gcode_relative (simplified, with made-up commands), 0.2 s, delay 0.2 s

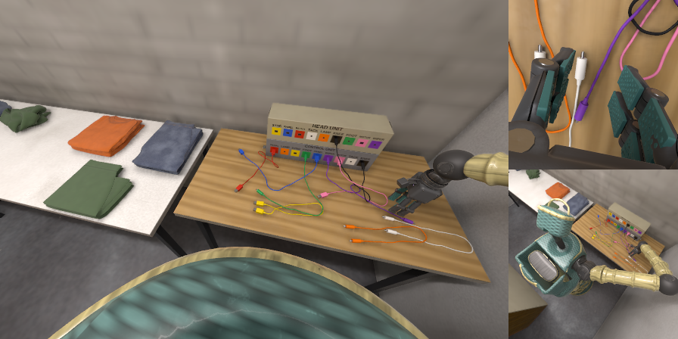R 623 -394 88, 0 9 -100, 99 -12 -1, 48. Base. Camera 124 22 701, 62 19 -76, 30 -96 0

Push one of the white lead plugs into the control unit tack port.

G91 G1 X-2.3 Y-2.8 Z-4.8 A-0.1 B-0.2 C0.8 S47.6
